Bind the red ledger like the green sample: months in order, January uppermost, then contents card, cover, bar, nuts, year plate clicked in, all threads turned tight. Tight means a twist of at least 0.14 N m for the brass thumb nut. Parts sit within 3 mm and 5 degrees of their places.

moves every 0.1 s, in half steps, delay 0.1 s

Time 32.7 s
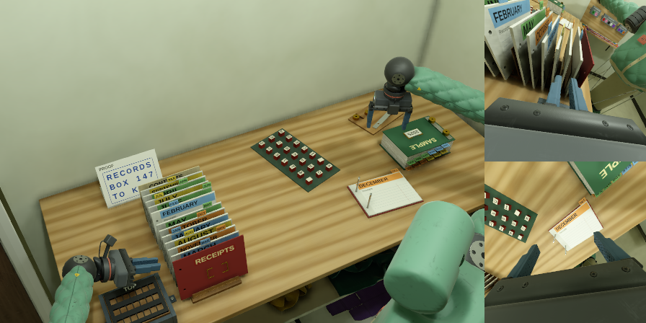C544 R619784583500600500600500491102e731768540 L441815470588533534543479412016e420754335

hold
hold
hold
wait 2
L519504506
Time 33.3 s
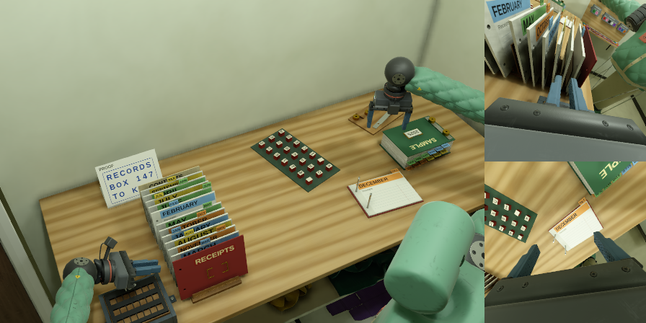C544 R619784583500600500600500491102e731768540 L441816470588534534543479412016e420754335

L538512512
L549518517
L546516515
L537512511e496502524
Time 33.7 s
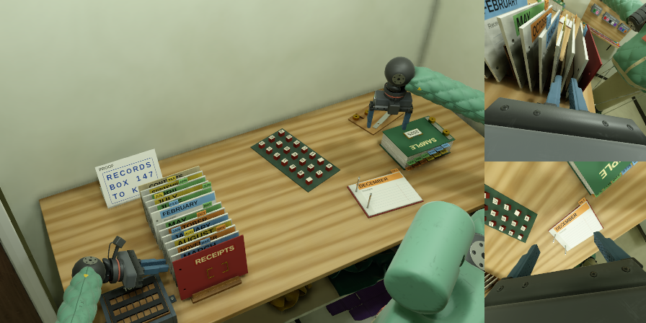C544 R619784583500600500600500491102e731768540 L448819473588534534543479412016e419755337

L523506508e497500523
L514502504e497500516
L509502499
hold
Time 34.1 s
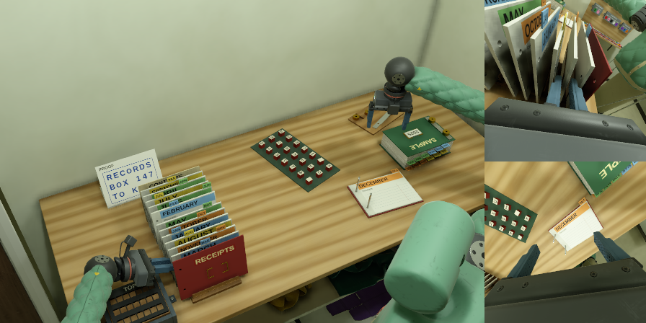C544 R619784583500600500600500491102e731768540 L453820475588534534543479412016e419755339

hold
L499496497500500500484
hold
hold
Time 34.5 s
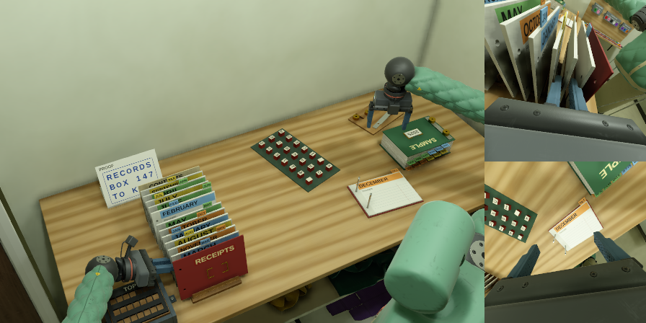C544 R619784583500600500600500491102e731768540 L453820475588534534543479412016e419755339

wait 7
L501500498
hold
hold
L498476499
L497450503
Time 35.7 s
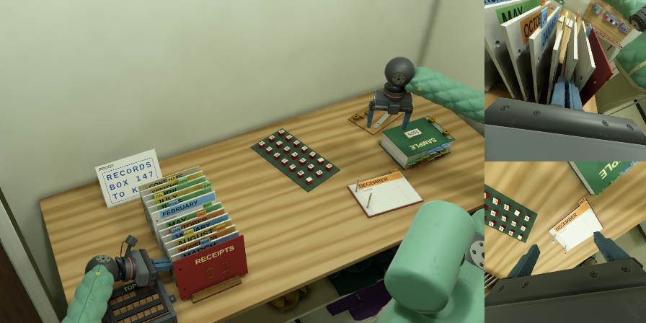C544 R619784583500600500600500491102e731768540 L453820475588534534543479412005e419755339

L497418507e504470506
L495398511503500499500e505462509
L494386515e505460513
L491384516e505464513
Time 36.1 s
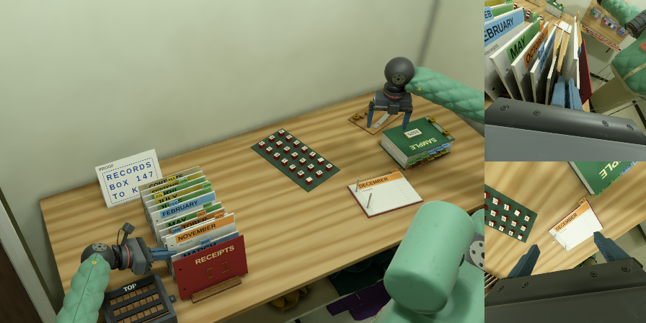C544 R619784583500600500600500491102e731768540 L452803478588534535543479412005e421747338

L491386516e506462518
L494392515e507462520
L507408518497500497500
L527434524493500497500
